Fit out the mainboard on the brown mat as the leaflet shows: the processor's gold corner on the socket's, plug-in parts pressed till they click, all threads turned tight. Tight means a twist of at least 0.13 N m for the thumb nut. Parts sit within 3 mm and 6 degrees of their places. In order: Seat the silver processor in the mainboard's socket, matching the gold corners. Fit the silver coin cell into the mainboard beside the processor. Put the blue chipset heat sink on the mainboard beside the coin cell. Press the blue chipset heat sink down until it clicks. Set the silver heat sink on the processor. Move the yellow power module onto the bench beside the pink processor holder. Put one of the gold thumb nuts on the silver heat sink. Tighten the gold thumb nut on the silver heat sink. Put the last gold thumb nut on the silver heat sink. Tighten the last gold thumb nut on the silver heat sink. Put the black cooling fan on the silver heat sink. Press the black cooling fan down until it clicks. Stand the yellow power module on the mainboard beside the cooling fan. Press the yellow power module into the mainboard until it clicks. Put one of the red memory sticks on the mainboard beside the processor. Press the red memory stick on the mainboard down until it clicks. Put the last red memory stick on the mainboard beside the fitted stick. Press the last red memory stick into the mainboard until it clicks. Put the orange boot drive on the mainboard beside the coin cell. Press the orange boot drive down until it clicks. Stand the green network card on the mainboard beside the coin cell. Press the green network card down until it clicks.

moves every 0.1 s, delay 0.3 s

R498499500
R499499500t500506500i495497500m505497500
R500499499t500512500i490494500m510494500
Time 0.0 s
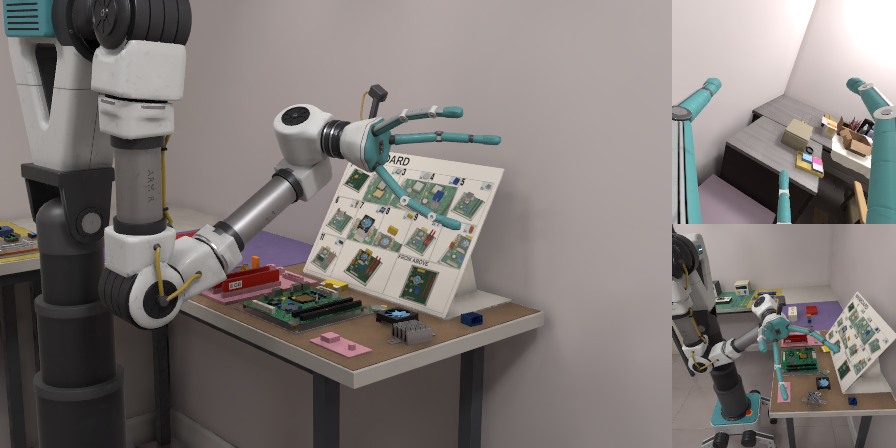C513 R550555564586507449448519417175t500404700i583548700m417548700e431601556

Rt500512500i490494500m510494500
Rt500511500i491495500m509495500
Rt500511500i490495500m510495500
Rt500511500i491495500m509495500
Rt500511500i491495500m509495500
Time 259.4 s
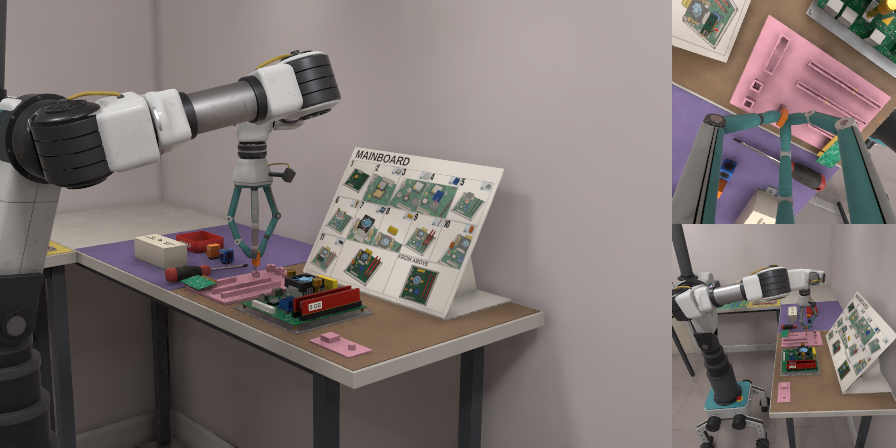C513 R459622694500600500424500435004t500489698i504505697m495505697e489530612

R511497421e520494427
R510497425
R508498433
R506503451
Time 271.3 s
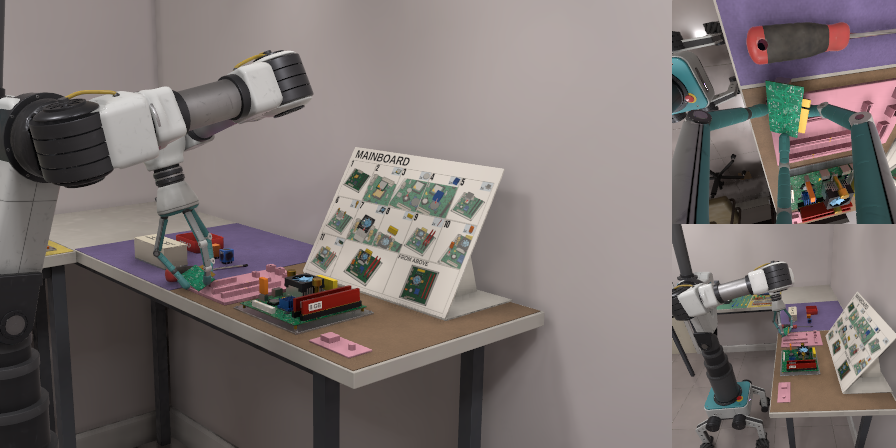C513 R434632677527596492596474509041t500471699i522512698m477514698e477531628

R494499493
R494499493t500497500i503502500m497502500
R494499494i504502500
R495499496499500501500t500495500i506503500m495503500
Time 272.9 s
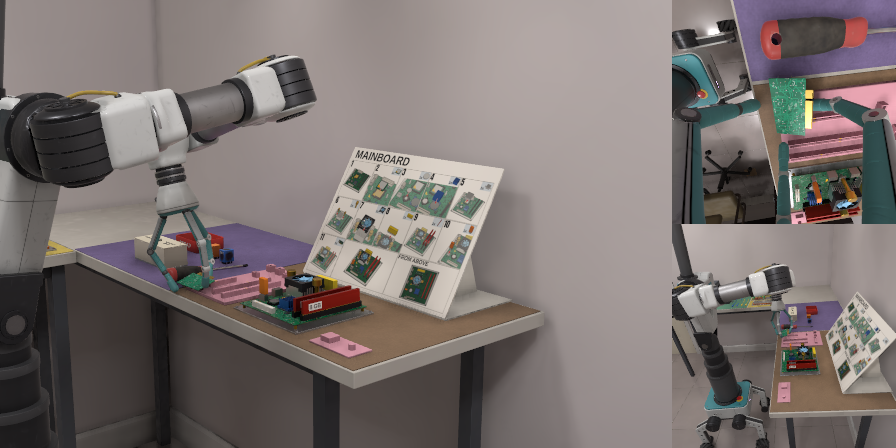C513 R432632674522597487597479510072t500458699i536521699m463521699e478533627

R502499503
R503499504
R504499504
R503498503
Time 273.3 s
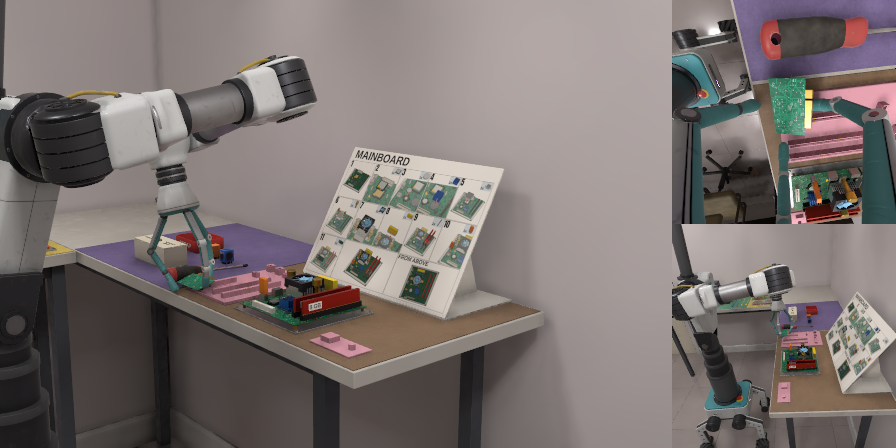C513 R432633674521597487597480510072t500458699i536521699m463521699e478533627

R501496502
R500495501
R499495500
R499496500
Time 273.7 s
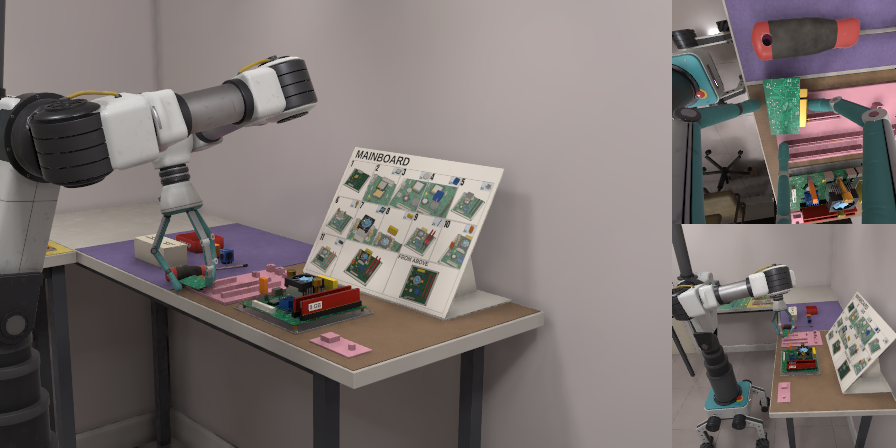C513 R433632676521597487597480510072t500458699i536521699m463521699e478533627

hold
hold
hold
hold
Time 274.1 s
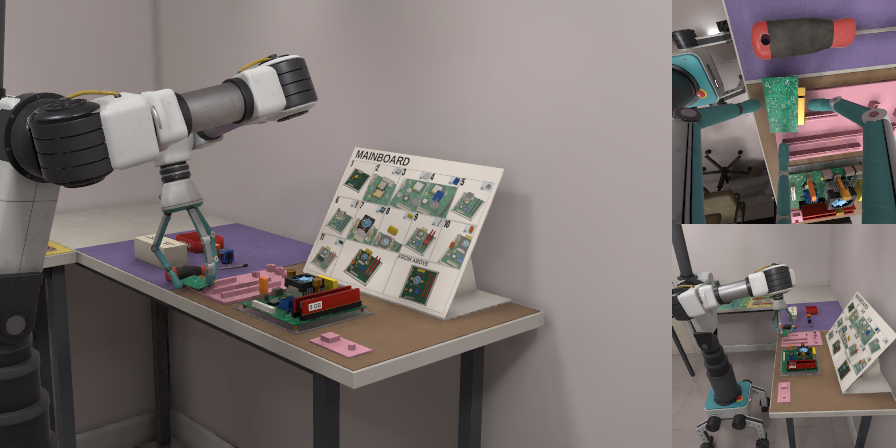C513 R434631676521597487597480510072t500458699i536521699m463521699e479533627

R497499499
R496499497
R494499496
R494499496
R493500496
R493500496
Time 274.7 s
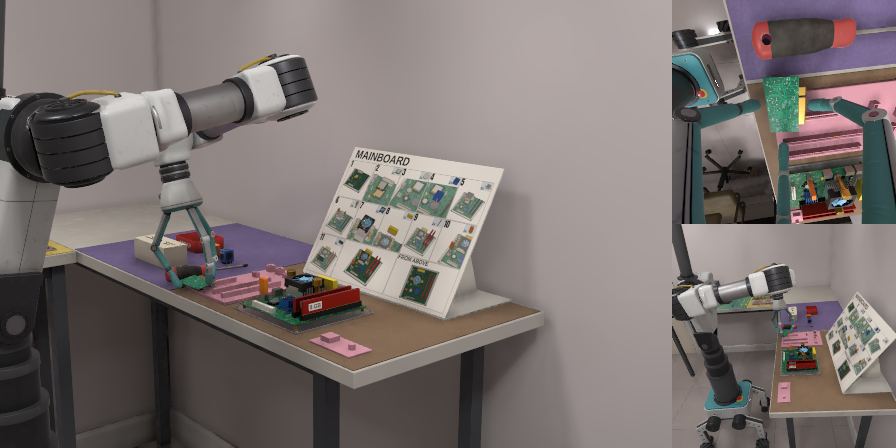C513 R433631675521597487597480510072t500458699i536521699m463521699e478532627

R493500496
R494499496
hold
hold
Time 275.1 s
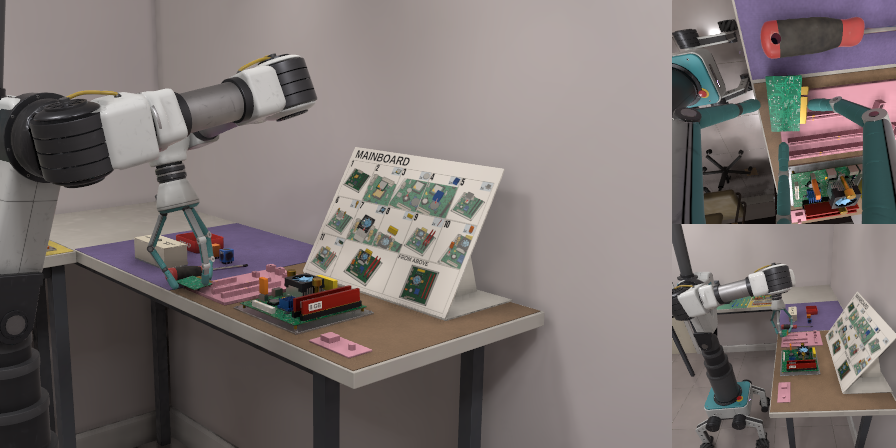C513 R432631674522597487597480510072t500458699i536521699m463521699e478532627

hold
hold
R498489500
R498480500501499499500
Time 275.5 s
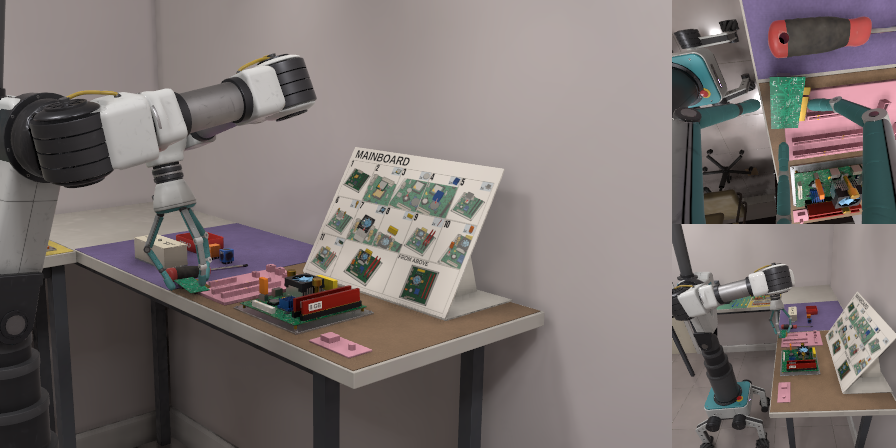C513 R430631673522597487597480510072t500458699i536521699m463521699e478532627

R495477500505494497500
R491481499509488494500t500502500i498499500m502499500
R487489498513483491500t500508500i493496500m507496500
R485495498515480488500t500512500i490494500m510494500
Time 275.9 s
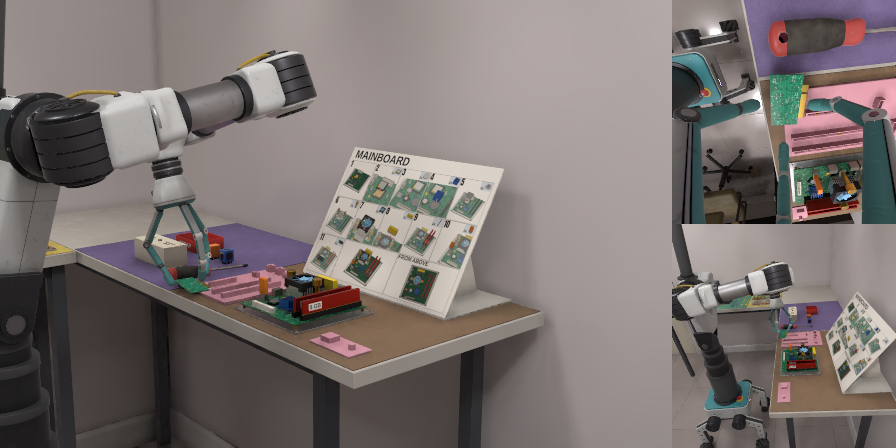C513 R430628673522597488597479510072t500458699i536521699m463521699e478531627

R484500498516478486500t500511500i490494500m510494500e481477511
R484502498516477485500t500511500i491495500m510494500
R484503499515477483500t500511500i491495500m510495500
R484505499514478483500t500501500i499499500m502499500
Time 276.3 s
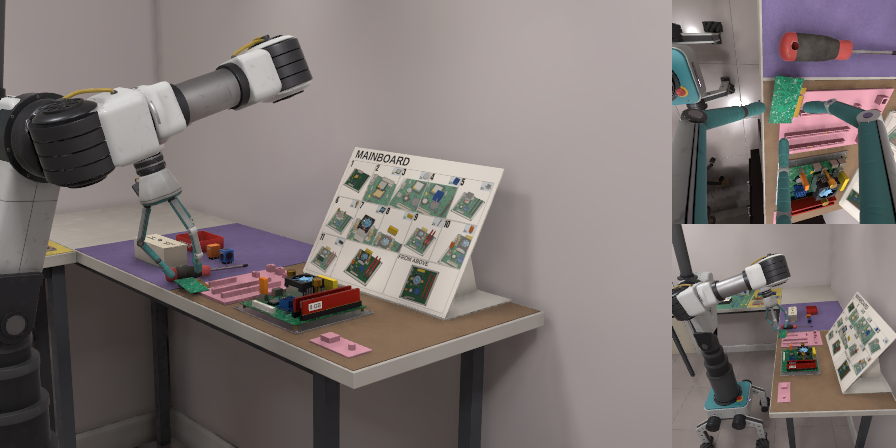C513 R428624674532595506592468524053t500468699i529517699m471516699e476525627

R488507499512483485500t500505499i493496499m507496498
R490509499509488489500t500503500i498499500m503498500
R494507499505493493500t500504501i497498501
Rt500499501i500500501
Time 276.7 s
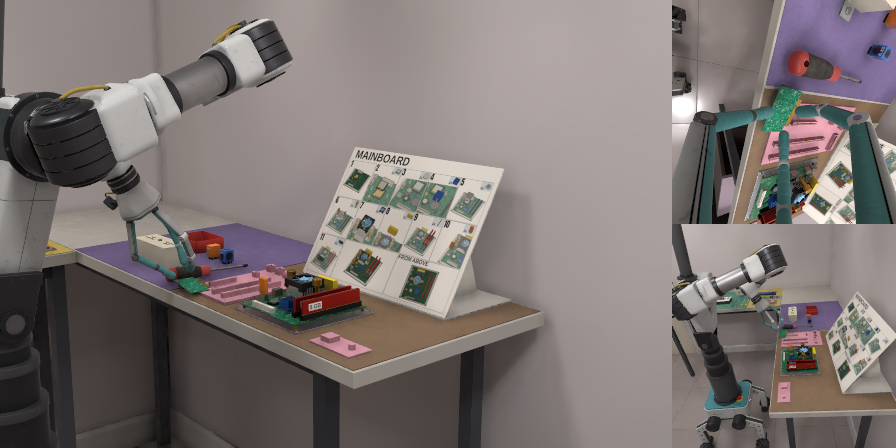C513 R424625675544585530576447537035t500476699i521512699m480512699e467518633

Rt500505498i493496498m507496498
Rt500502500i499499500m501500500
Rt500500501m499501501
Rt500498501
